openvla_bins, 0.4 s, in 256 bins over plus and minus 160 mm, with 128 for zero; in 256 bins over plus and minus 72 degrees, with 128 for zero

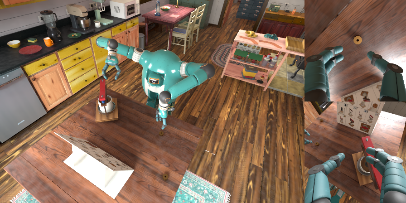R -284 -167 1146, -4 100 -6, -100 -4 -1, 50, tips 0 -34 145, 12 33 146, -12 33 146. L 59 147 1127, -7 75 66, 32 65 -69, 57, tips 0 38 146, 12 -36 146, -12 -36 147. Base. Camera 1898, 3 -74 -67

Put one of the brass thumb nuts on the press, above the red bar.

128 128 128 128 128 128 101 128 128 128 128 128 128 128 128 128 130 138 138 130 122 119 115 128 128 128 128 128 128 128 128 128 128 128 128
